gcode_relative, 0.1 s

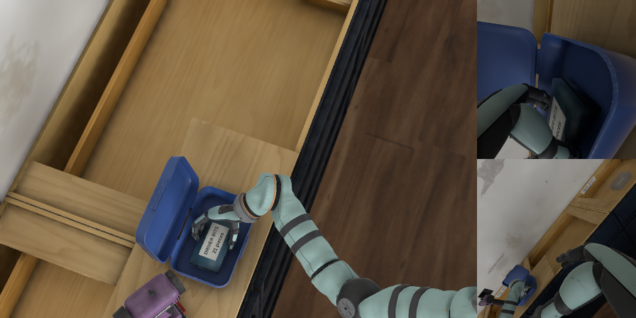R 436 -107 516, -24 97 -9, 89 18 -42, 81, tips 13 -10 103, 18 89 104, 3 90 105. L 467 589 163, -42 43 -80, -71 -71 -1, 59, tips 12 -4 105, 18 -75 105, 3 -75 105. Camera -63 737 1836, 38 -15 -91, -41 -91 -2

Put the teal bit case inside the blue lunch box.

T2 G91 G1 X0.0 Y0.0 Z0.0 A0.0 B0.0 C0.0 S45.2
T2 M100 (thumb) -1.0 15.6 2.0
T2 M100 (index) 0.5 -10.5 1.0
T2 M100 (middle) -0.5 -6.5 0.5
